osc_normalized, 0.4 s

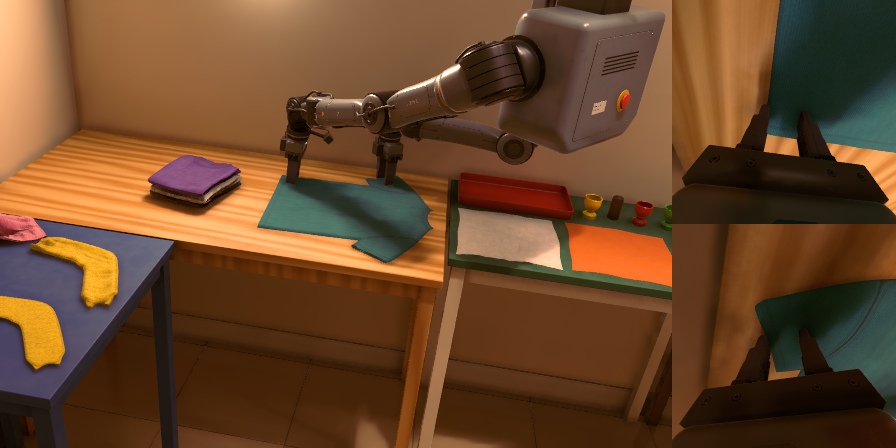R 539 -24 815, 0 0 -100, -96 29 0, 42. L 691 208 815, 5 5 -100, -67 74 0, 40. Base. Camera -715 1319 1628, 65 -60 -47, -65 -76 7

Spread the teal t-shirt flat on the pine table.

[-0.010, 0.002, 0.000, -0.001, -0.005, 0.001, 0.26, -0.007, 0.009, 0.004, 0.005, -0.006, -0.002, 0.29, 0.000, 0.000, 0.000]
